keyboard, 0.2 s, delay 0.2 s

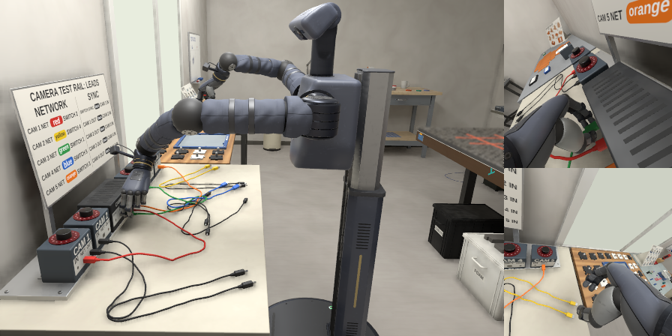R -192 246 1570, -5 100 -5, -76 0 65, 34, tips 15 22 124, 23 71 125, 6 71 125, -10 40 66, -21 39 59. L -374 493 1051, -12 99 -3, 3 3 100, 9, tips 15 -35 124, 24 -59 125, 6 -59 124, -10 -43 56, -22 -42 51. Base. Camera 544, 0 31 95, 100 -1 0

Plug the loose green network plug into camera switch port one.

R> x1 L> a1 f1 x9
